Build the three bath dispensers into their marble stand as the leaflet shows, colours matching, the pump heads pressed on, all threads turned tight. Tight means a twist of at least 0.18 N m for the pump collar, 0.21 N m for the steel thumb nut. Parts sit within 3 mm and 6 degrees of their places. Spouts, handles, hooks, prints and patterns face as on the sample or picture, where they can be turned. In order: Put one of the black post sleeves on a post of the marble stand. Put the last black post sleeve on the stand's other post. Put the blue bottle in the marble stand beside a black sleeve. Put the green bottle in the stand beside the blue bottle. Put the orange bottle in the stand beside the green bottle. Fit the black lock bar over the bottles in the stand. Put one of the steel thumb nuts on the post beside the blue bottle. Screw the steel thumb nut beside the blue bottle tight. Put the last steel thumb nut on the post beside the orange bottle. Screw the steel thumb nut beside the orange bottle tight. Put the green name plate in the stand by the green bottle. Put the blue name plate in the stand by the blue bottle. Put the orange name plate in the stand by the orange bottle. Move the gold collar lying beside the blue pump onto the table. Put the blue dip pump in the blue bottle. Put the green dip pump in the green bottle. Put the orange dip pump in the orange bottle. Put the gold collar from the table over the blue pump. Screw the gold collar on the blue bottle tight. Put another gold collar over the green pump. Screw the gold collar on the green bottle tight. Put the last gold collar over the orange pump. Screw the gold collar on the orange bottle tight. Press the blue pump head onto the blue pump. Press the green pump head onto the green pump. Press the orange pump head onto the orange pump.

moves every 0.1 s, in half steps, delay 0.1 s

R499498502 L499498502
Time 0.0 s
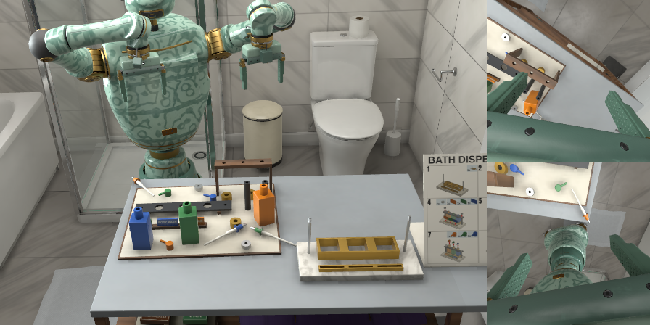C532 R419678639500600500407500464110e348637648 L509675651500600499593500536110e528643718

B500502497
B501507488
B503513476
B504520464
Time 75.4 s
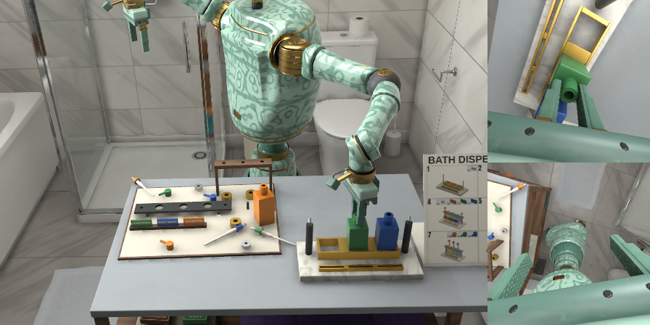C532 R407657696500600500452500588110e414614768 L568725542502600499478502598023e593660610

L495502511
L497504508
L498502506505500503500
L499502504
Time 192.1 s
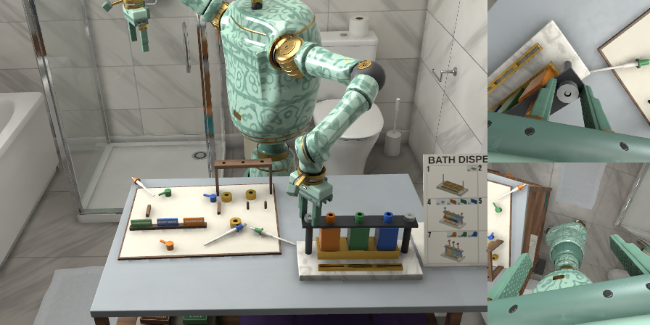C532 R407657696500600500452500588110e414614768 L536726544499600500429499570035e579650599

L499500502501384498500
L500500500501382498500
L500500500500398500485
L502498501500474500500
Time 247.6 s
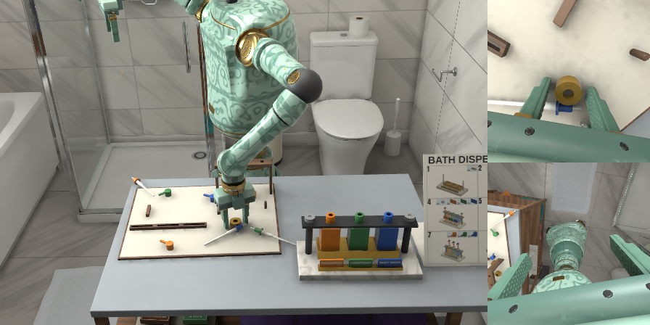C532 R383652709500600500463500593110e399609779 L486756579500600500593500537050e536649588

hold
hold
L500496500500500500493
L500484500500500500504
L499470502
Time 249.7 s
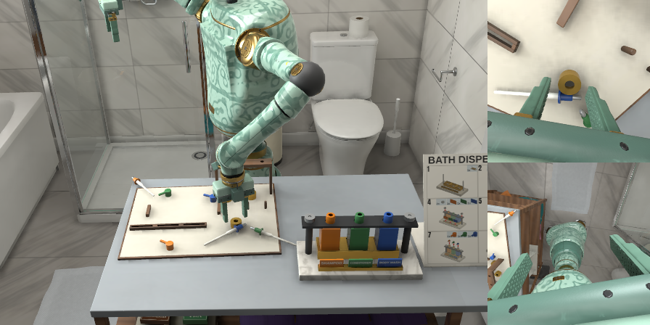C532 R383652709500600500463500593110e399609779 L486749579500600500593500537050e538645589

L503530500500502500500
L503528500
L502518501
hold
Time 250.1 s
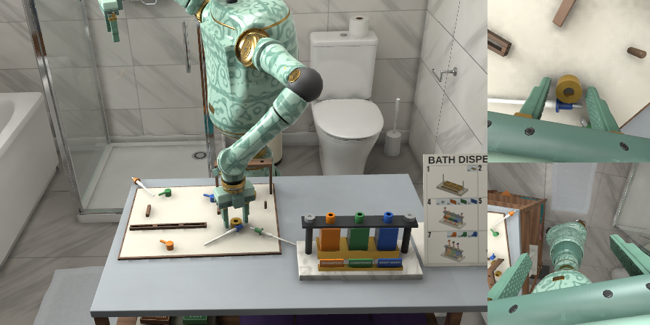C532 R383652709500600500463500593110e399609779 L486755579500600500593500536050e536648588

hold
L500500500502500501478
hold
L500500500500500500500
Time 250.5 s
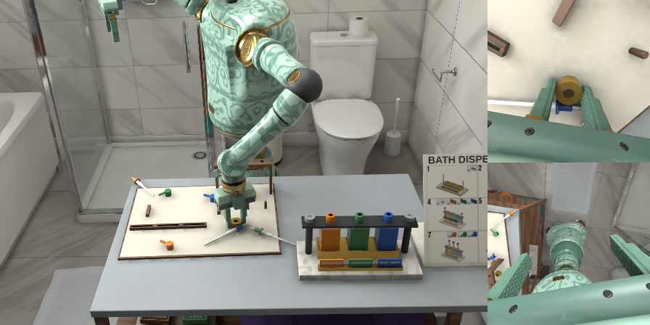C532 R383652709500600500463500593110e399609779 L486756579500600500593500536033e536649588

hold
L502496501
L502482501500500500493
L500470500500500500504
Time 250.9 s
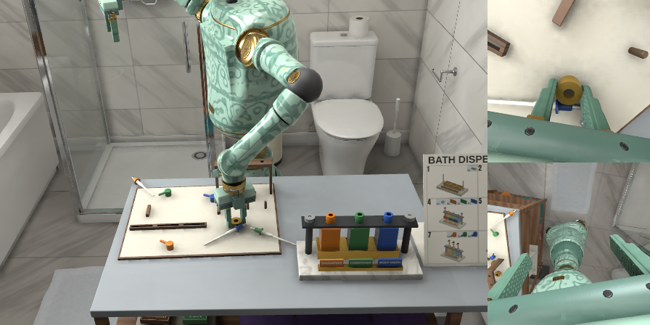C532 R383652709500600500463500593110e399609779 L486755579500600500593500536033e536649588

L500468500
L499476502
L500486500
hold
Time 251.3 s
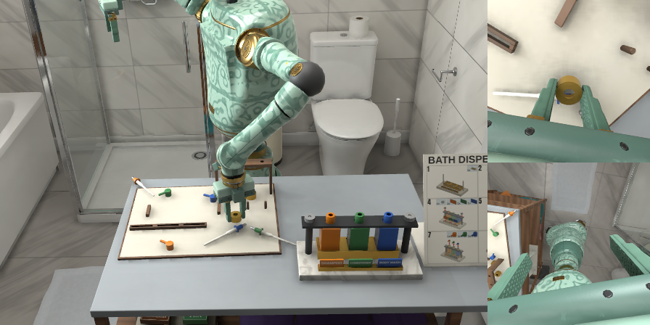C532 R383652709500600500463500593110e399609779 L486749579500600500593500536033e537645589

hold
hold
hold
L509490501
L522482501
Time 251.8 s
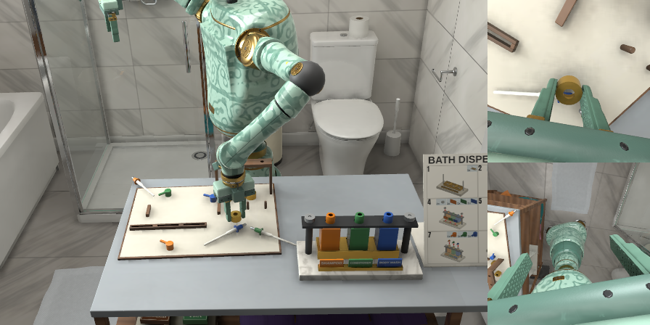C532 R383652709500600500463500593110e399609779 L486749579500600500593500536033e538644589

L544480497
L567484496
L586490493
L597496491
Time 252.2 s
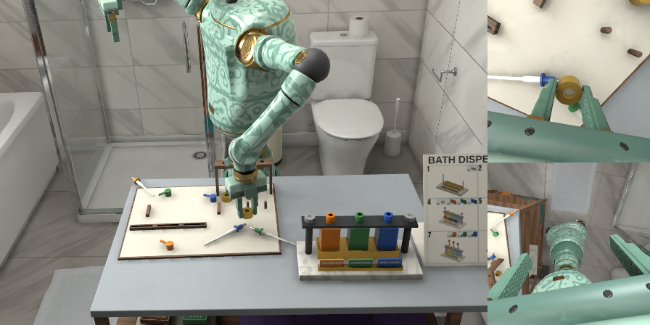C532 R383652709500600500463500593110e399609779 L497745578500600500593500536033e541636592

L602500491
L602504491e525474523
L596512492
L586522493
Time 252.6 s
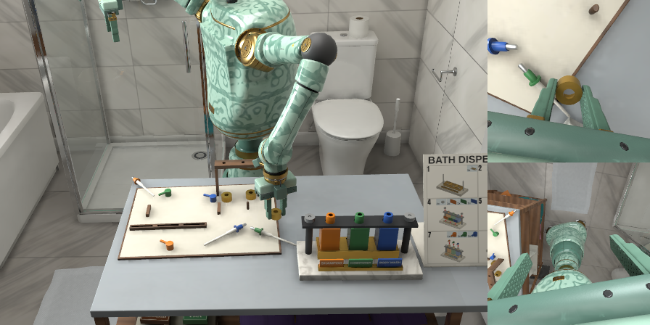C532 R383652709500600500463500593110e399609779 L518746576500600500593500536033e546628597

L563532494
L542536496
L521530498
L507520500
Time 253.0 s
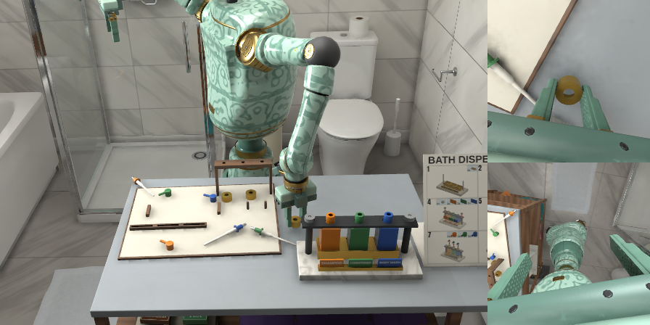C532 R383652709500600500463500593110e399609779 L530753575500600501593500536033e548631597

L502510501
hold
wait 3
L500502500
L500504500
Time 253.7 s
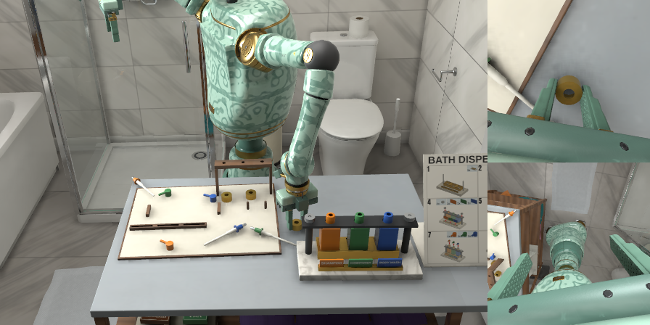C532 R383652709500600500463500593110e399608779 L530755575500600500593500536033e547633596

L500508500
L500508500
L502508501
L502508501
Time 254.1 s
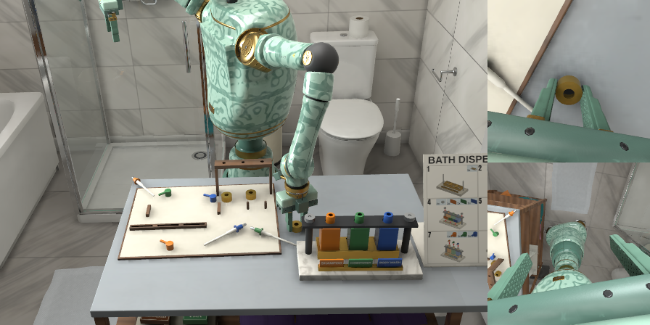C532 R383652709500600500463500593110e399608779 L530757575500600501593500536033e547634595

L500508500
L500508500
L500500500
hold
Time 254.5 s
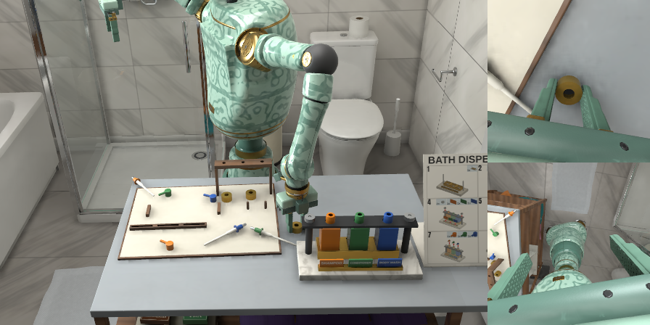C532 R383652709500600500463500593110e399608779 L530758575500600500593500536033e546635595

hold
hold
hold
hold
L500500500500500500513
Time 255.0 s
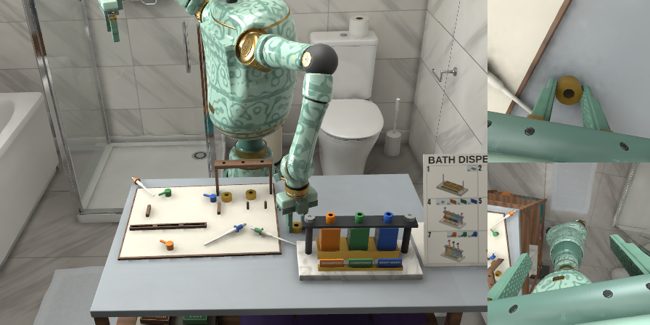C532 R383652709500600500463500593110e399608779 L530758575500600500593500536033e546635595

hold
hold
hold
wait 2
L500484500
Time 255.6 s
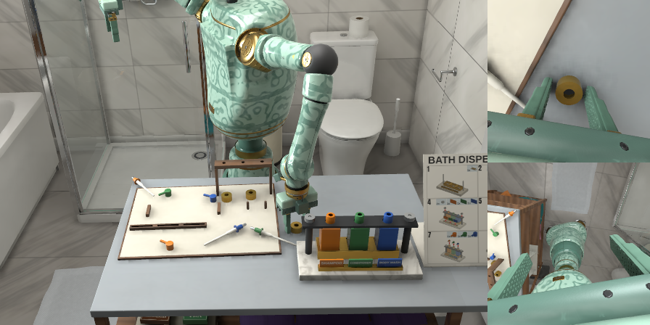C532 R383652709500600500463500593110e399608779 L530758575500600500593500536046e546635595

L500468500
L500452500
L498448503502496501475
L488458504503482502500
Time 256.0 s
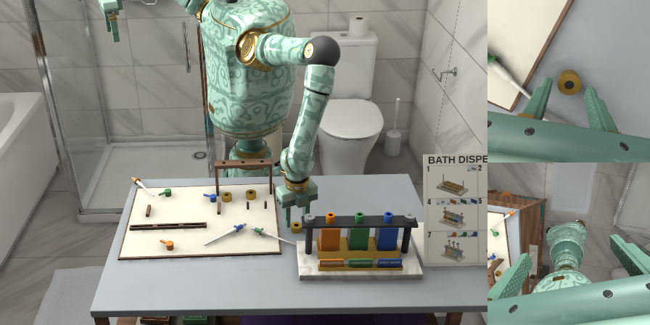C532 R383652709500600500463500593110e399608779 L530751574500600500593500536046e548630597

L475474504507466505500
L464484506510452507500
L458488507512440511500
L455490508514434512500
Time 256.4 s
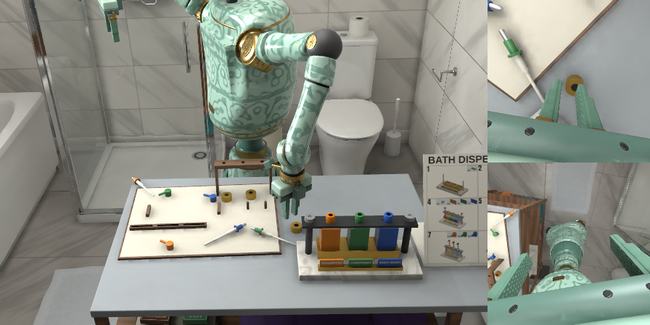C532 R383652709500600500463500593110e399608779 L524745576496600505580500561021e549626600

L452492505511434513500
L452494505510434514500
L453494504506432516500
L452494502504432518500
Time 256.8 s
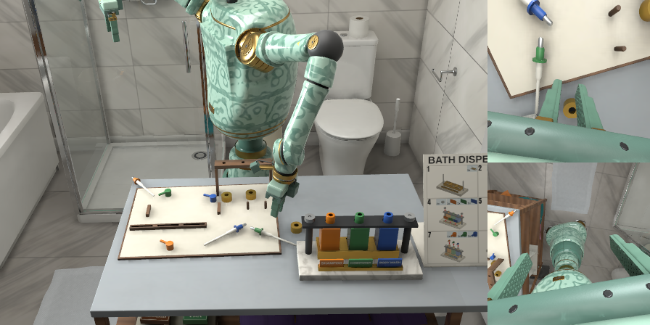C532 R383652709500600500463500593110e399608779 L514744577482598508541500591021e550627600

L453494501503434517500
L451496500502432518500
L452496498500432517500
L455498498496436517500
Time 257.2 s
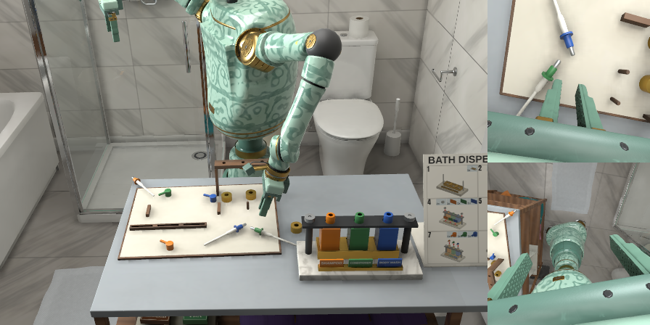C532 R383652709500600500463500593110e399608779 L504743577468595497492500600021e549626599

L458500497494440515500
L462502498495448514500
L471504496496460509500
L481510496497476505500
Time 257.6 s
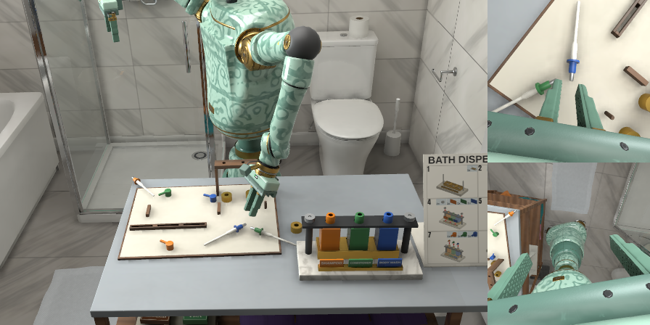C532 R383652709500600500463500593110e399608779 L495743576464591480452500588021e535623594

L488512499498488503500
L493508500
hold
hold
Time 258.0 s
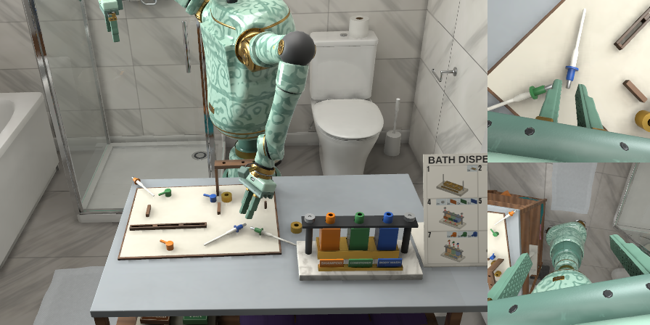C532 R383652709500600500463500593110e399608779 L493745576464590476445500583021e531625591

hold
L496510499
L490524497500502500500
L486536495
L484538491
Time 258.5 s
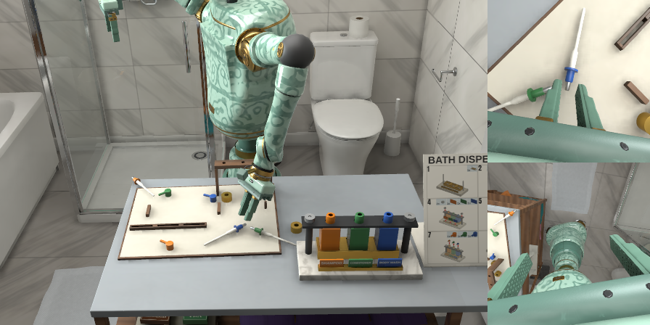C532 R383652709500600500463500593110e399608779 L492747576464590476445500584021e530627590

L487532494497500500500
L493520495
L497508498
hold
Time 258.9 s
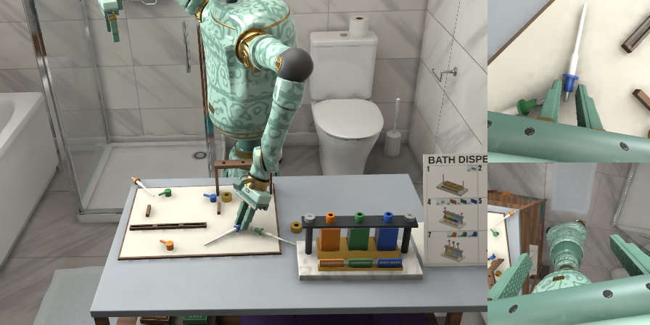C532 R383652709500600500463500593110e399608779 L489754574463590476445501584021e529635588

hold
L502500501500500500487
hold
hold
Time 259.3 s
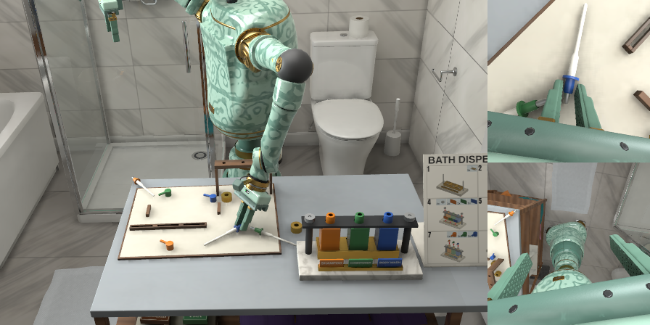C532 R383652709500600500463500593110e399608779 L489754574463590475445501584018e529635588

L500500500
L500498500
L500488500
L500478500
L500466500
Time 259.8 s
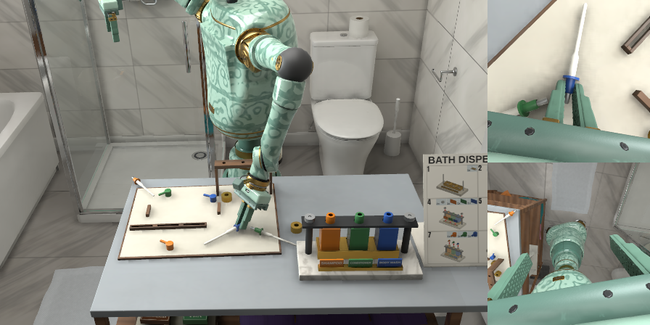C532 R383652709500600500463500593110e399608779 L489753574463590476445501584012e529634588

L499462502
L499470502
L500480500
hold
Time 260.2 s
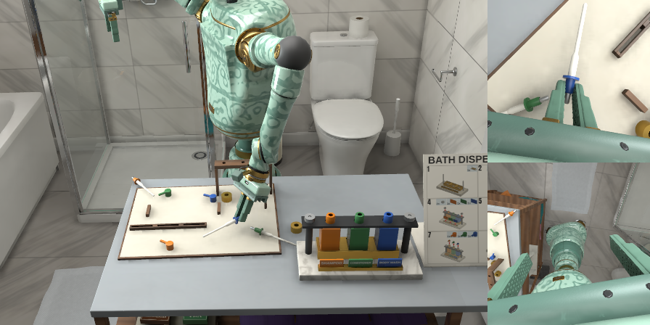C532 R383652709500600500463500593110e399608779 L489746574464590475445501584012e528627590

hold
hold
hold
L508486499502504497500
L518472498506508492500
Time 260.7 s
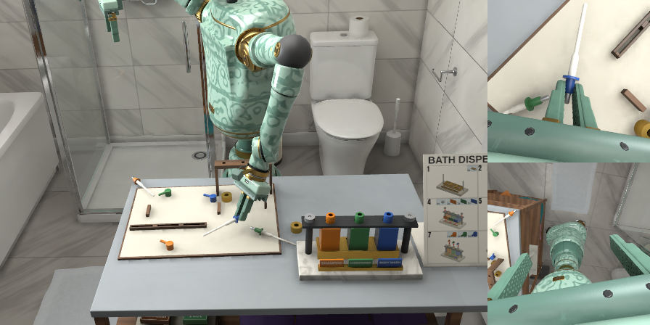C532 R383652709500600500463500593110e399608779 L489745574464590476446501584012e528626590

L540460496512518479500
L562454495518526468500
L586448493519532460500
L600446490519536452500
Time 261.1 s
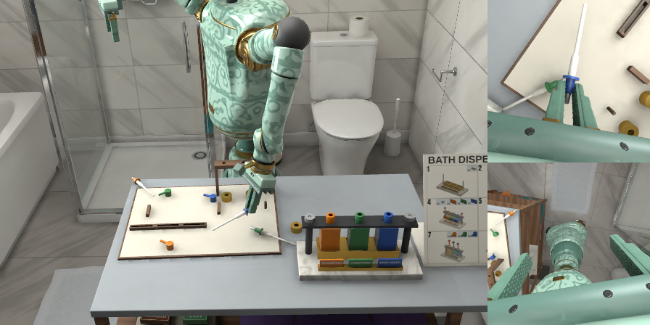C532 R383652709500600500463500593110e399608779 L499737573477597489459501591012e527616594

L607444488518540447500
L606442485515540447500
L607440480511540447500
L607440480505540445500
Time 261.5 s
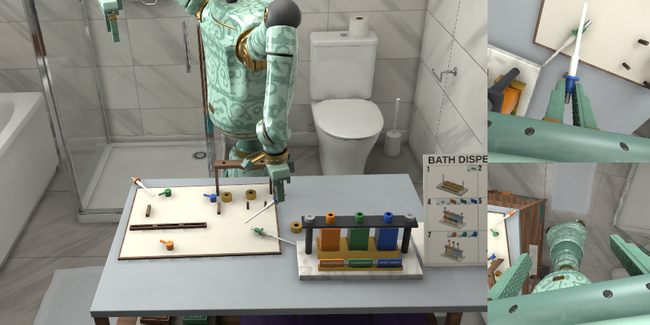C532 R383652709500600500463500593110e399608779 L521725570512599501486500599012e522606600

L608438479501540444500
L607438478498538444500
L603438475495538445500
L597438474491538447500e382526497
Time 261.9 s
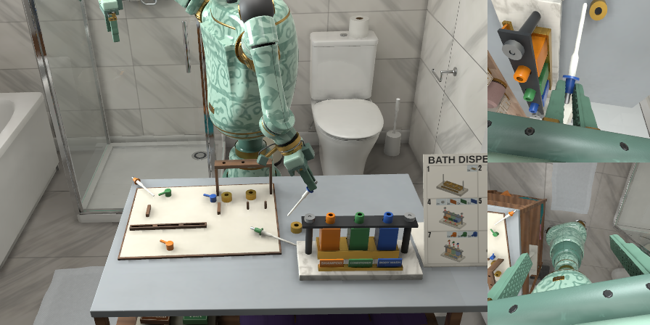C532 R383652709500600500463500593110e399608779 L544713565549587492515500599012e505601602

L582446477490534456500e416528497
L564458486492526467500e462520495
L555464488492522473500e502504497
L555464485490520473500e534492497
